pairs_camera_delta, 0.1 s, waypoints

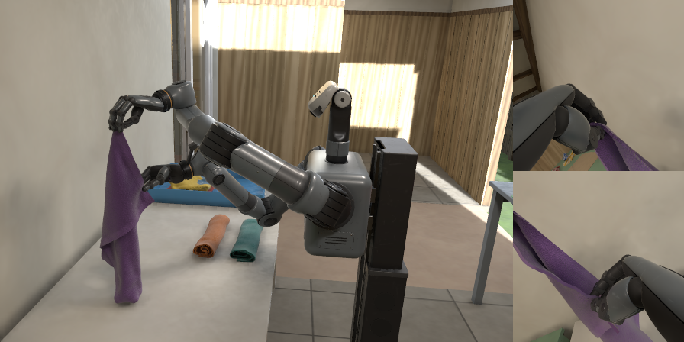R -339 50 1345, -39 55 -73, -91 -14 38, 0, tips 17 43 122, 24 56 125, 6 54 124, -13 50 121. L -384 -119 1235, -48 85 -20, 54 47 70, 0, tips 17 -46 120, 25 -58 124, 6 -59 125, -13 -52 121. Base. Camera 1605, 3 -95 -30

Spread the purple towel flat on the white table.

R: position x=+5 y=-12 z=+13 rotation rx=+2.9 ry=+0.5 rz=-1.2 thumb thumb_x=+4 thumb_y=+27 thumb_z=-14 index index_x=-2 index_y=-20 index_z=-9 middle middle_x=+0 middle_y=-9 middle_z=-4 ring ring_x=+0 ring_y=+2 ring_z=+0 | L: position x=+0 y=+1 z=+0 rotation rx=+0.3 ry=+0.4 rz=+0.2 thumb thumb_x=+4 thumb_y=-21 thumb_z=-12 index index_x=-1 index_y=+17 index_z=-7 middle middle_x=+0 middle_y=+11 middle_z=-5 ring ring_x=+0 ring_y=+0 ring_z=+0 | base forward=+0 left=+0 turn_left=+0.0
